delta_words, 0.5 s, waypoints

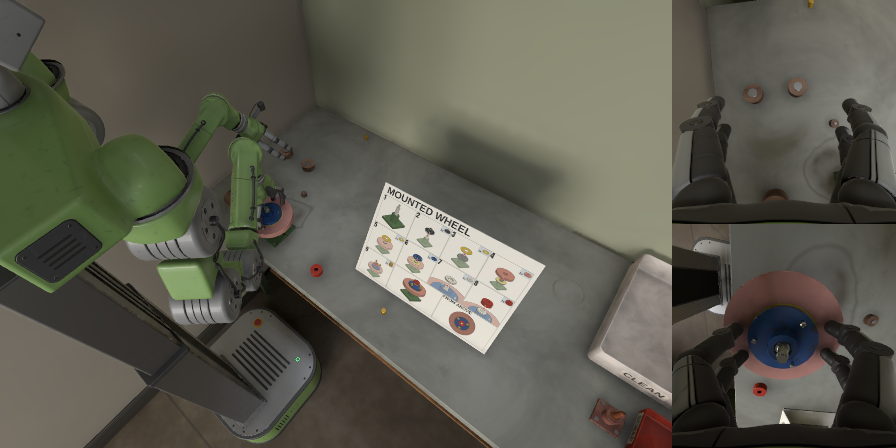R -290 912 688, 0 100 0, 48 0 88, 90, tips 19 -53 146, 18 53 146, -18 53 147, -18 -53 147. L -283 847 933, 43 83 35, 63 0 -78, 126, tips 19 73 147, 18 -74 147, -18 -74 147, -18 74 147. Base. Camera 1017, -7 82 57, 100 8 0

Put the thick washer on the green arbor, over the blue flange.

R right 46 up 30 near 24 tipaway 5 ccw 5 tipright 5t500500500i500501500m500500500r500501500 L right 2 down 26 away 9 tipnear 3 ccw 3 tipleft 1 close 30t500483500i500521500m500521500r500478500 B500500500
